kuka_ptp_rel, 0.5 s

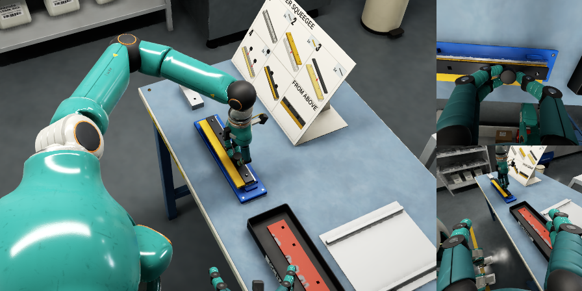R joints 30 32 -3 143 76 -82 80, 335 -47 242, 24 86 -45, 96 -26 2, 126, tips 0 -75 146, 12 74 147, -12 74 147. L joints 50 80 -45 109 -98 84 -37, 417 368 70, 0 0 -100, 23 -97 0, 19, tips 0 18 146, 12 -19 147, -12 -17 146. Torso joints 472. Base. Camera 178 -421 1120, 14 62 -77, 98 -22 1

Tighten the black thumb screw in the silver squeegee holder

L: PTP_REL {A1 1.30, A2 0.53, A3 -1.86, A4 -0.27, A5 0.81, A6 -0.77, A7 -63.19}
L: GRIP(4.2)
